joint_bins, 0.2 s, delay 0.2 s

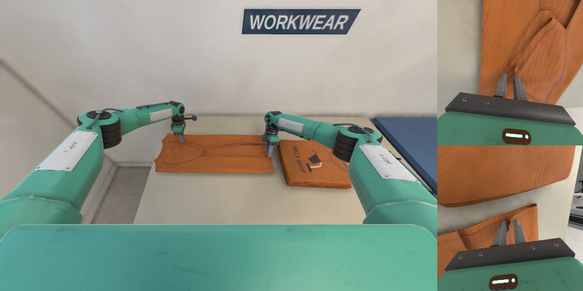R joints 68 29 -97 54 -81 93 -65, 601 -290 33, -53 0 -85, -85 0 53, 16. L joints 75 19 -107 46 101 -74 -65, 705 224 38, -21 -1 -98, -98 1 21, 16. Torso joints 753. Base. Head 0 53. Camera 132 0 736, 60 0 -80, 0 -100 0

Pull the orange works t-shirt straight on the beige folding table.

132 125 129 123 125 125 127 44 130 128 129 127 126 130 128 43 128 128 128 128 128 128
